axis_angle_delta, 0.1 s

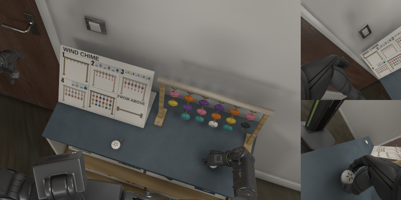R 389 -451 794, 22 -2 -98, -5 100 -4, 33, tips 13 16 104, 20 61 105, 5 62 105, -8 34 49, -18 34 44. L 478 308 1237, 0 0 -100, -100 0 0, 81, tips 13 10 103, 18 -89 104, 3 -90 105, -11 -90 102, -24 -88 86. Base. Camera -169 -264 2455, 44 7 -90, 15 -99 0

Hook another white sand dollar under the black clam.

right position: 2.4 -2.4 -0.1; rotation: -0.04 -0.99 -0.16 12.3; gripper: 1.8; thumb: 0.1 1.5 -0.3; index: -0.1 -0.7 -0.1; middle: 0.0 -0.8 -0.2; ring: 0.0 0.1 -0.1; little: 0.0 0.1 -0.1
left position: 0.0 0.0 0.0
base: 0.0 0.0 0.0
